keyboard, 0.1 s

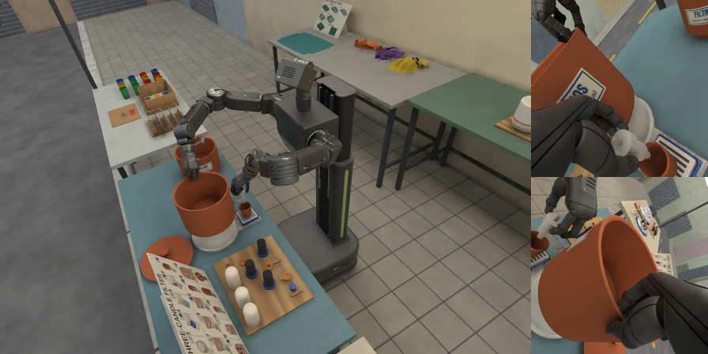R -410 874 1015, -26 96 -14, 47 0 -88, 1, tips 13 30 104, 20 43 106, 5 43 104, -9 35 47, -18 35 43. L -212 965 1001, 1 100 0, 99 -1 15, 30, tips 13 -18 105, 21 -60 106, 4 -61 105, -8 -36 47, -18 -35 43. Base. Camera 1858, -7 66 75, 99 11 0

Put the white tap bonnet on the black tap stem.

R> x1 L> r1 q12 z11 middle 1 -1 0 ring 0 1 1 little 0 -1 0
